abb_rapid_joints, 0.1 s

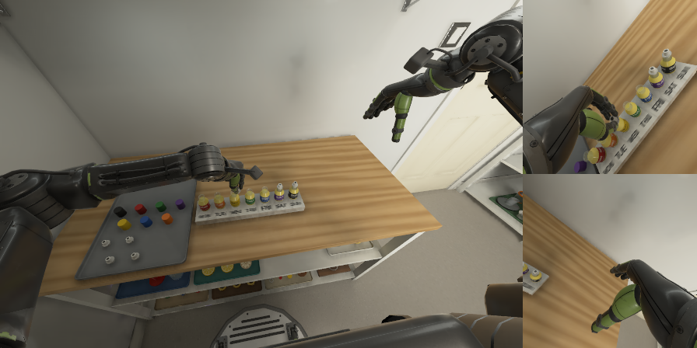R joints 100 75 -68 104 -98 87 -153, 468 -393 1119, 0 0 -100, 100 0 0, 96, tips 15 -12 123, 21 106 124, 4 106 125, -13 107 122, -28 104 102. L joints 84 27 -89 110 51 -74 67, 482 9 919, -1 0 -100, -94 34 1, 6, tips 15 -36 124, 24 -56 126, 6 -57 125, -10 -41 64, -21 -39 58. Torso joints 388. Base. Camera 103 -14 1359, 69 -11 -71, -15 -99 0
T_ROB_R: MoveAbsJ [99.5,75.5,-68.3,103.6,-97.6,86.6,-152.9], vmax, fine, tool0;
T_ROB_R: g_MoveTo 96.0;
T_ROB_R: Set_thumb [15.0,-12.0,123.1];
T_ROB_R: Set_index [21.1,105.6,124.2];
T_ROB_R: Set_middle [4.0,106.3,125.3];
T_ROB_R: Set_ring [-12.5,106.7,121.6];
T_ROB_R: Set_little [-28.1,104.4,102.2];
T_ROB_L: MoveAbsJ [84.3,27.4,-89.3,109.8,51.0,-73.9,67.2], vmax, fine, tool0;
T_ROB_L: g_MoveTo 5.9;
T_ROB_L: Set_thumb [14.8,-35.6,124.2];
T_ROB_L: Set_index [24.4,-55.7,125.8];
T_ROB_L: Set_middle [6.4,-57.4,124.7];
T_ROB_L: Set_ring [-9.8,-40.6,63.9];
T_ROB_L: Set_little [-21.4,-39.0,57.8];
Set_torso [388.4];
Set_base [0.0,0.0,0.0];

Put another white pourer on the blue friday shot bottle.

T_ROB_R: MoveAbsJ [99.6,75.4,-68.3,103.6,-97.6,86.7,-152.9], vmax, fine, tool0;
T_ROB_R: Set_thumb [14.9,-12.0,123.1];
T_ROB_L: MoveAbsJ [85.7,18.6,-88.4,102.6,52.1,-75.5,67.9], vmax, fine, tool0;
T_ROB_L: g_MoveTo 0.0;
T_ROB_L: Set_thumb [15.7,-37.7,123.5];
T_ROB_L: Set_index [23.9,-53.6,125.1];
T_ROB_L: Set_middle [6.4,-56.6,124.2];
T_ROB_L: Set_ring [-9.9,-40.6,63.3];
T_ROB_L: Set_little [-21.4,-39.9,56.9];
Set_base [-0.1,0.2,0.0];
